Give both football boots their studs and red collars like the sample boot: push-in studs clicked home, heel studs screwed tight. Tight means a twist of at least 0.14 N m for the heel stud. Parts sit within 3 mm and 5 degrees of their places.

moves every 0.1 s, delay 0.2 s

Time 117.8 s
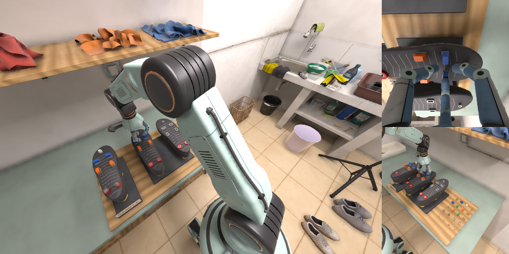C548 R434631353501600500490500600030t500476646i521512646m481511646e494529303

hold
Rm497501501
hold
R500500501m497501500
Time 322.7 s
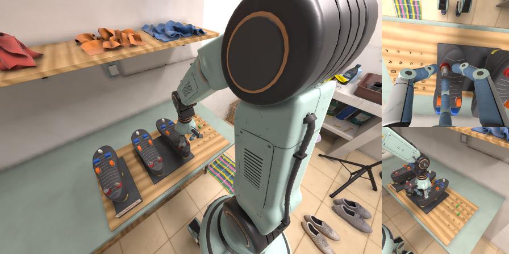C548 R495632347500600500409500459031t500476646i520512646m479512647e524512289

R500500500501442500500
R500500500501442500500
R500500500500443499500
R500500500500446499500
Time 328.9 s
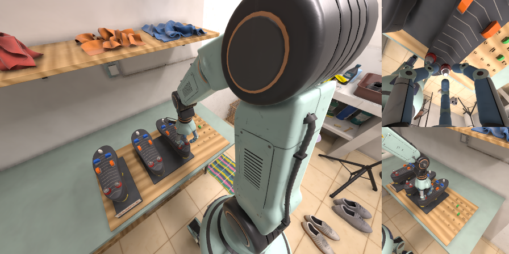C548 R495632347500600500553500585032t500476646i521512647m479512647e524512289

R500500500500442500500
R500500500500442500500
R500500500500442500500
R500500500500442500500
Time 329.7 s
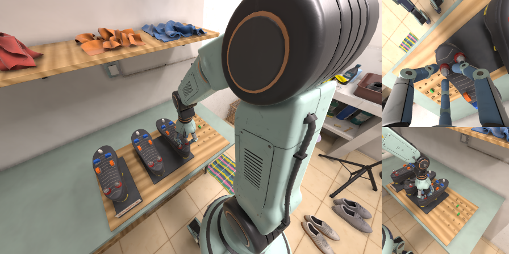C548 R495632347500600500406500535032t500476646i521512647m479512647e524512289

R500500500500442499500
R500500500501443500500
R500500500500442500500
R500500500500442500500
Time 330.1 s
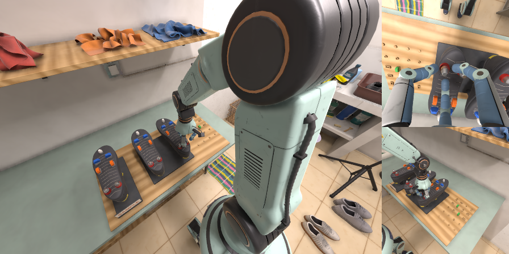C548 R495632347500600500414500449032t500476646i521512647m479512647e524512289

R500500500501441500500
R500500500501443500500
R500500500500447500500
R500500500500466500500
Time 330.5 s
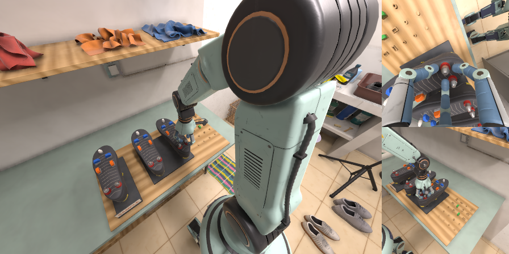C548 R495632347500600500485500401032t500476646i521512647m479512647e524512289

hold
hold
hold
R500502501t500505500i496497500m504498500
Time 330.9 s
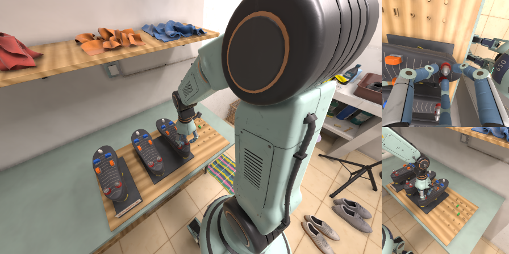C548 R495632347500600500526500403032t500476646i521512647m479512647e524512289

R501504501
R501504500t500505500i496497500m505498500
R500503500t500505500i495498500m505498500
R500502500t500505500i495498500m504497500
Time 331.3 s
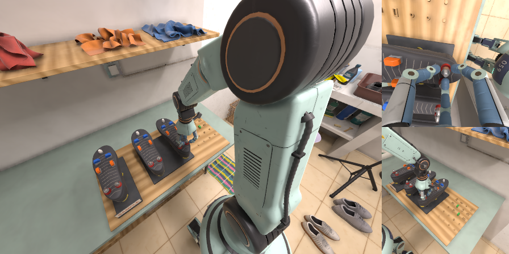C548 R495634347500600500526500403024t500481646i517510647m482510647e524512290

R500501500500503500500t500505500i495498500m504497500
R500500500500521500500t500501500i495497500m504497500
R500500500500541500500t500501499i498499499m502499499
R500500500500550500500t500506497i492496495m507495496
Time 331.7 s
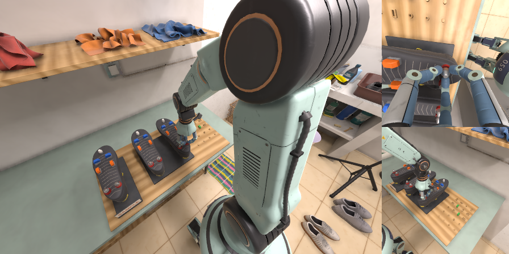C548 R495634347500600500512500401016t500484647i514508648m486508647e524512290

R500500500500551500500t500512494i486493491m513491491
R500500500500551500500t500514493i483491490m516489490
R500500500499552500500
R500500500499551500500m515490491
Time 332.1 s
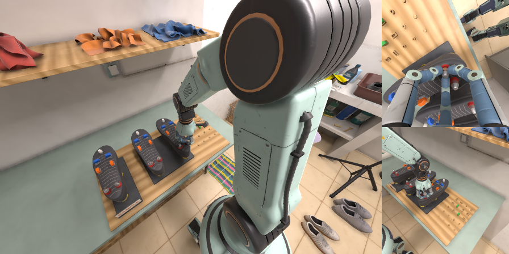C548 R495634347500600501439500421013t500486646i513507646m488508646e524512290

R500499500500551500500i484492491
R500499500500550500500
R500500500500550500500
R500500500500552500500
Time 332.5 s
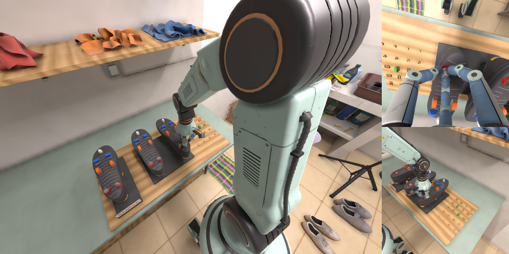C548 R495634347500600500401500485013t500486646i513507646m488508646e524512290

R500499500499551501500
R500499500499551501500
R500500500500552500500m514489491
R500500500500551500500
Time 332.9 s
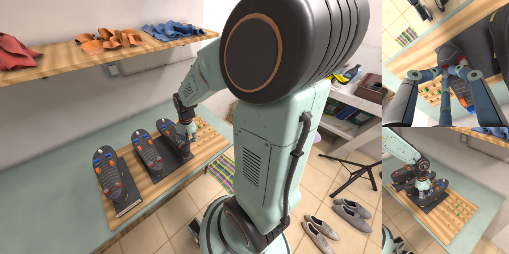C548 R495634347499600500420500560013t500486646i513507646m488508646e524512290

R500500500500551500500
R500500500499551500500
R500500500499551500500
R500500500500550500500
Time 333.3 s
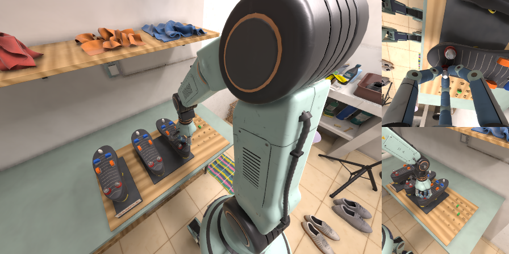C548 R495634347500600500486500599013t500486646i513507646m487508646e524512290

R500500500500551500500
R500500500500552500500
R500500500500551500500
R500500500500550500500
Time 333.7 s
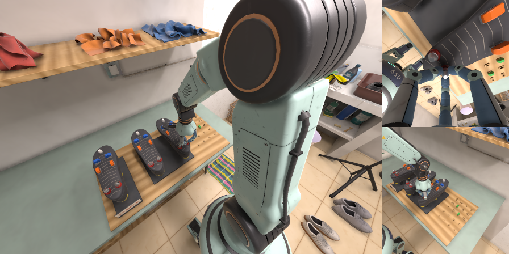C548 R495634347500600500560500580013t500486646i513507646m487507646e524512290

R500500500500550500500
R500500500500551500500
R500500500500551500500i484493491m514489491
R500500500500551500500
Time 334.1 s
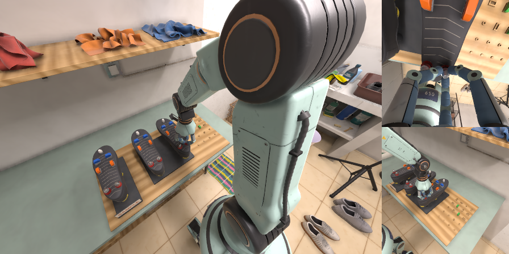C548 R495634347500600500599500515013t500486646i513507646m487508646e524512290

R500500500500551500500
R500500500500550500500
R500500500500547500500
R500500500500530500500
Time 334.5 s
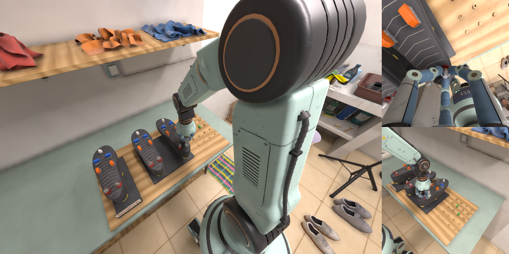C548 R495634347500600500581500441013t500486646i512507646m487507646e524512290

hold
R500500500500501500500t500510495i486494492m512490492
Rt500508496i489495494m510492494
Rt500506497i492496496m508494495
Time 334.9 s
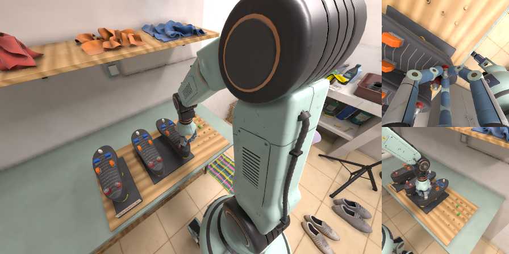C548 R495635347500600500563500422013t500486646i512507646m487507646e524512290

R500498500t500502499i497499499m503498499
R499496500500499500500t500499500i501500500m500501500
R499495500500496500500t500497500i503501500m498502500
R499494499500488500500t500495500i504502500m496502500
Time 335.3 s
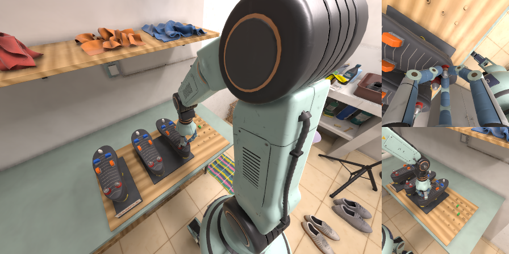C548 R495634347500600500563500422015t500485646i513508647m486508647e524512290

R500497499500470500500t500493500i507504500m493504500
R500499500500451500500t500494500
R500500500500443500500
R500500500500442500500
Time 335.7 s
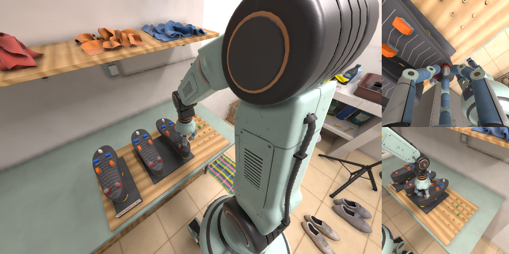C548 R495632347500600500590500457028t500478646i519511647m481511647e524512289

R500501500500442500500
R500501500501442500500
R500500500501442500500
R500499500500442500500
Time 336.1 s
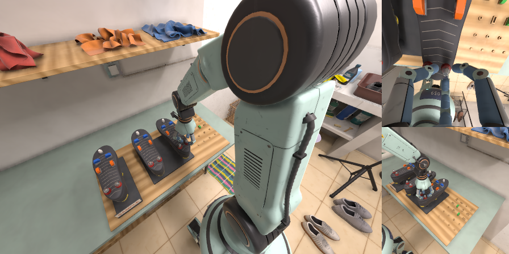C548 R495633347500600500590500543032t500476646i521512647m479512647e524512289

R500500500500441500500
R500500500500442500500
R500500500500443500500
R500500500500442500500
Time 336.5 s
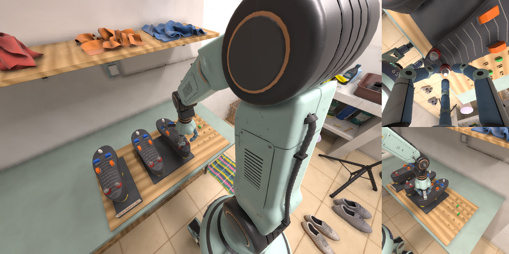C548 R495632347500600500523500597032t500476646i521512647m479512647e524512289

R500500500500442500500
R500500500500443500500
R500500501500442500500
R500500501500442500500
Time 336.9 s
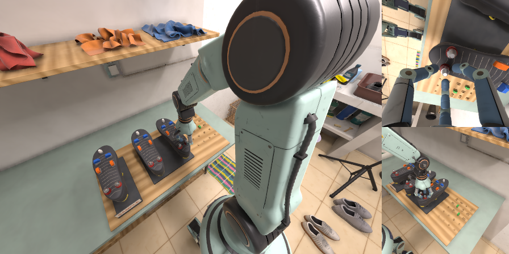C548 R495632347500600500439500579032t500476646i521512647m479512647e524512289

R500500500501441500500
R500500499501442500500
R500500500500441500500
R500500500500443500500
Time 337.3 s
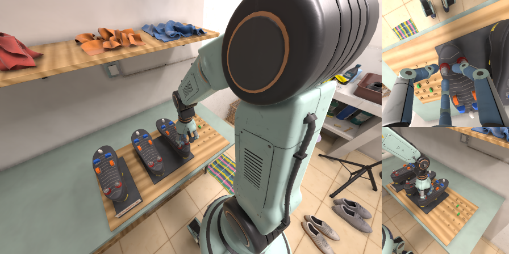C548 R495632347499600500400499502032t500476646i521512647m479512647e524512289

R500500500501443500500
R500500500501442500500
R500500500501441500500
R500500500500443500500
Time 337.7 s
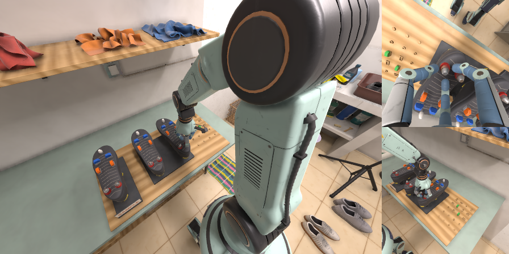C548 R495632347499600500436500424032t500476646i521512647m479512647e524512289

R500500500500442500500
R500500500501446500500
R501500500501467500500
R500500500500489500500
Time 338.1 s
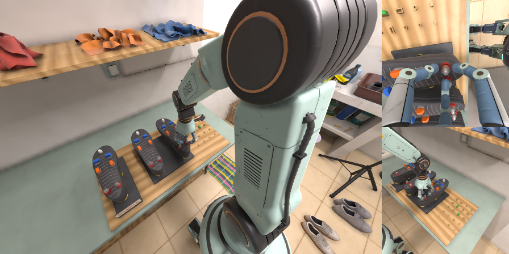C548 R495632347500600500516500401032t500476646i521512647m479512647e524512289

R500500500
hold
Rt500504500i495497500m505497500
R500503500
R500505500t500504500
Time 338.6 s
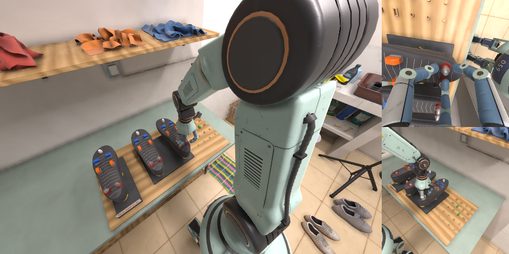C548 R495632347500600500526500403032t500476646i521512647m479512647e524512289

R500504500t500504501i495497500m505497500
R500503500t500504500i495497500m505497500
Rt500505500i495497500m505497500
R500500500500503500500t500505500i499499500m505497500
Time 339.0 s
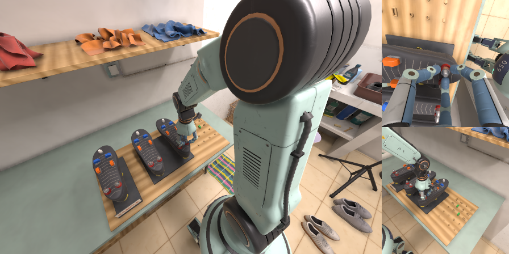C548 R495634347500600500526500403019t500482647i515509647m485509647e524512290

R500500500500521500500t500502499i496498498m504498498
R500501500500541500500t500506496i489494494m510495494
R501501500500550500500t500510494i483491491m514491491
R500500500500552500500t500513493i481491489m516490489
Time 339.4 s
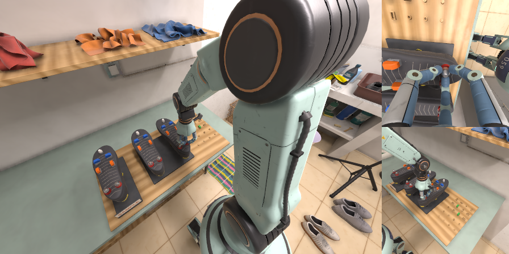C548 R495634347500600500504500400015t500484647i514507647m488508647e524512290

R500499500499552500500t500512494i483491490m516490490
R500500500499551500500i483492490
R500500500500551500500
R501499500500551500500
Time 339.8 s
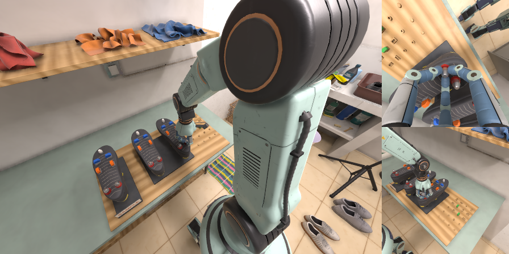C548 R495634347499600500432499427013t500485646i513507647m488507646e524512290

R501499500499551500500
R500500500499552500500
R500500500500552500500
R501499500500551500500
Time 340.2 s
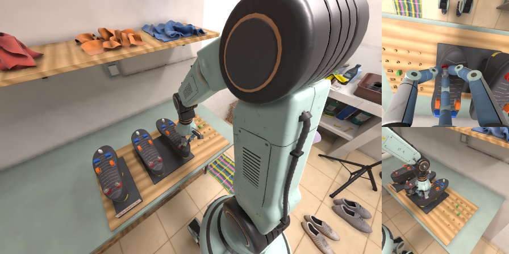C548 R495634347500600500400499495013t500485646i513507647m488507646e524512290

R500499500499552500500
R500500499499551500500
R500500499500551500500
R500500499500551500500
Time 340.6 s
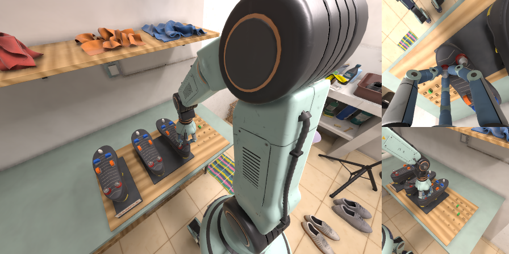C548 R495634347500600500427500568013t500485646i513507647m488507646e524512290

R500500499500552500500
R500500500499552500500
R500500500499551500500
R500500499500550500500
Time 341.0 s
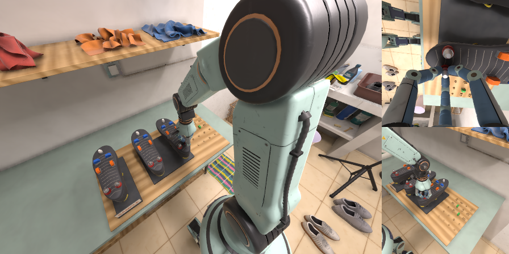C548 R495635347500600500496500600013t500485646i513507647m488507646e524512290

R500500499500551500500
R500500500500552500500
R499500500500550500500i482492490m515489490
R499500500500550500500
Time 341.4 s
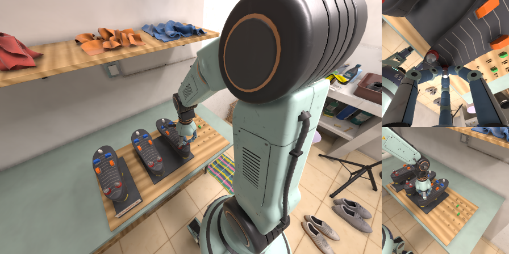C548 R495635347500600500568500574013t500485646i513507647m488507646e524512290

R500500500500551500500
R500500500500552500500
R499500500500551500500
R499500500500551500500
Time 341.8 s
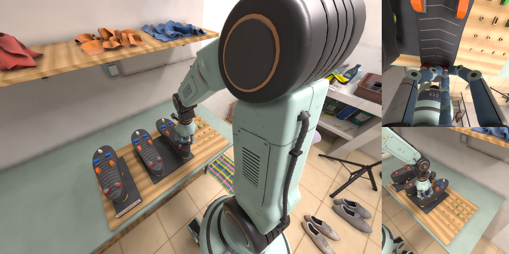C548 R495635347500600500600500505013t500485646i512507647m488507646e524512290

R500500500500551501500
R500500500500548501500
R500500500500529500500
R500500500500510500500
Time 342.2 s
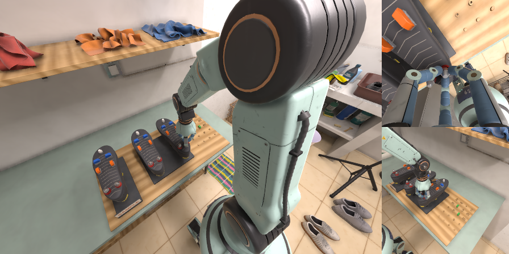C548 R495635347499600500575501434013t500485646i512507647m488507646e524512290

Rt500510496i485494492m514491492
Rt500508497i488495494m511493494
Rt500506497i491496495m509494495
R499498500t500502499i497499499m503498499
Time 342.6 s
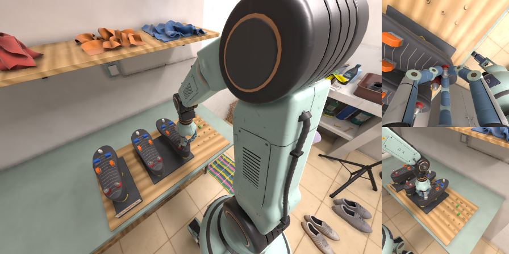C548 R495635347499600500563501422013t500485646i512507647m488507647e524512290

R499496500t500499500i501500500m499500500
R499495501500496500500t500497500i502501500m497501500
R500494501500488500500t500495499i503502499m496502499
R500497500500471499500t500493500i508504499m492505499
R500499500500454499500i506504500m494504500
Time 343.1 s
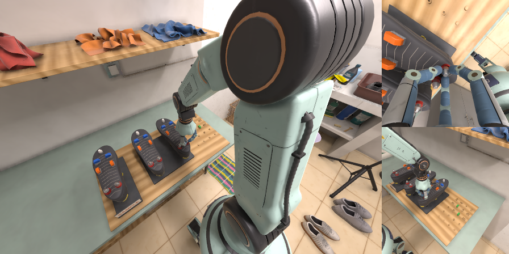C548 R495633347499600500567501426017t500483646i514508647m486507647e524512289

R500500500500447500500
R500500500500445500500
R500500500500446500500i501500500
R500500500500445500500
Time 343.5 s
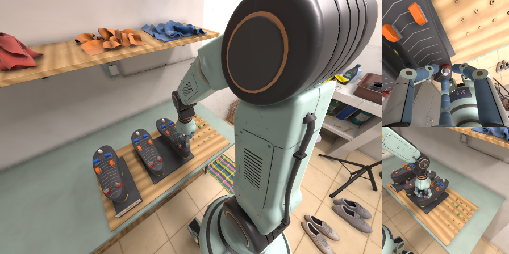C548 R495632347500600500599500485031t500477646i520512647m480511646e524512289

R500500500500445500500
R500500500500445500500
R500500500500446500500
R500500500500446500500
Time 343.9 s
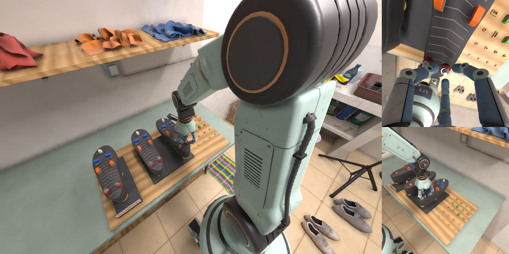C548 R495632347500600500577500564031t500477646i521512647m479512647e524512289

R500500500500445500500
R500500500500445500500
R500500500500445500500
R500500500500445500500
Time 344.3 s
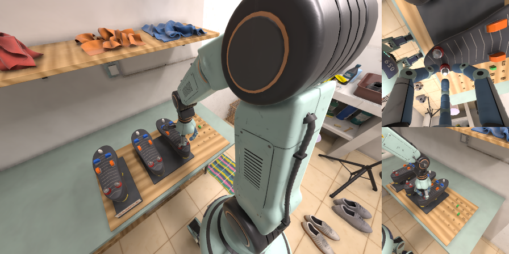C548 R495632347500600500504500600031t500477646i521512647m479512647e524512289

R500500500500445500500
R500500500500445500500
R500500500500446500500
R500501500500446500500
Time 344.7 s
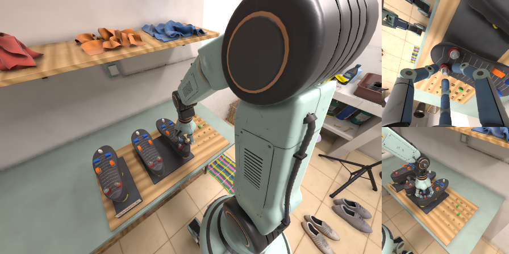C548 R495632347500600500428500569031t500477646i521512647m479512647e524512289

R500501500500445499500
R500500500500444499500
R500500500500446500500
R500500500500450500500
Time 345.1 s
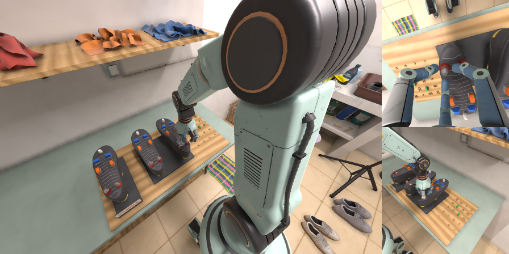C548 R495632347501600500400501492031t500477646i521512647m479512647e524512289

R500500500500469500500
R500500500500489500500
R500500500500498500500
hold
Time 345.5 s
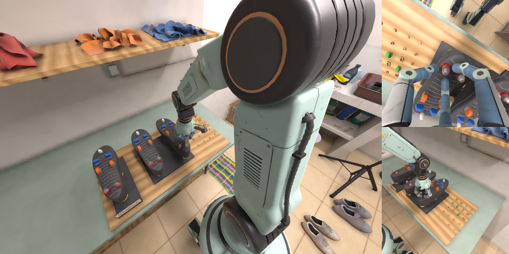C548 R495632347500600500421500439031t500477646i521512647m479512647e524512289

hold
R500502500t500504500i496498500m504498500
R500504500
R500504500t500504500i496498500m504498500
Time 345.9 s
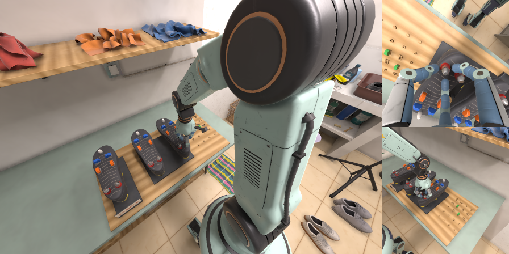C548 R495633347501600500421500438030t500477646i520512647m480511647e524512289

R500503499t500504500i495498500m505498500
Rt500504500i496498500m504498500
R500500500500504500500t500504500i496497500m504497500
R500500501500522500500t500504500i496497500m504497500
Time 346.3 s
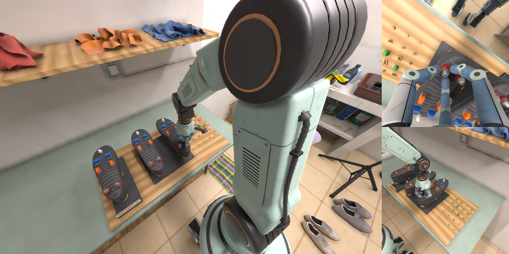C548 R495634347501600500421500438019t500483646i515509647m485509647e524512290

R500500500500542500500t500499500i495497500m505497500
R500500500500550500500t500503498i495498497m504497497
R500501500500551500500t500508496i489495493m510494493
R500501500500552500500t500514493i484492489m516490489
